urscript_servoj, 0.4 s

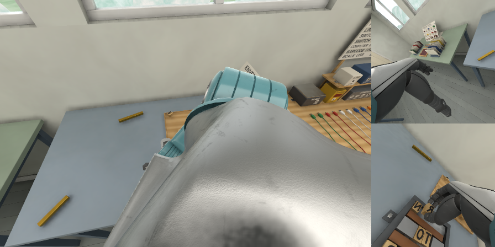R joints 8 62 -66 128 1 -96 131, 234 -344 68, 0 0 -100, 51 -86 0, 23, tips 14 27 124, 24 65 126, 6 65 126. L joints 34 50 -7 132 52 -107 37, 407 309 380, 0 0 -100, -100 0 0, 96, tips 15 12 123, 21 -106 124, 4 -106 125. Torso joints 494. Base. Head -70 51. Camera 48 -72 686, 22 -60 -77, -94 -34 0
servoj([0.1442, 1.0849, -1.1583, 2.2343, 0.0108, -1.6701, 2.2827]) # right
rq_move(193) # right
set_thumb([0.014, 0.027, 0.124]) # right
set_index([0.024, 0.065, 0.126]) # right
set_middle([0.006, 0.065, 0.126]) # right
servoj([0.5861, 0.8752, -0.1256, 2.3069, 0.8993, -1.8703, 0.6456]) # left
rq_move(0) # left
set_thumb([0.015, 0.012, 0.123]) # left
set_index([0.021, -0.106, 0.124]) # left
set_middle([0.004, -0.106, 0.125]) # left
set_torso([0.494])
set_base([0.000, 0.000, 0.0000])
set_head([-1.2194, 0.8834])

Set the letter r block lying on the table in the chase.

servoj([0.1470, 1.0843, -1.1560, 2.2308, 0.0131, -1.6665, 2.2795]) # right
rq_move(233) # right
set_thumb([0.015, 0.040, 0.121]) # right
set_index([0.023, 0.059, 0.124]) # right
set_middle([0.006, 0.059, 0.123]) # right
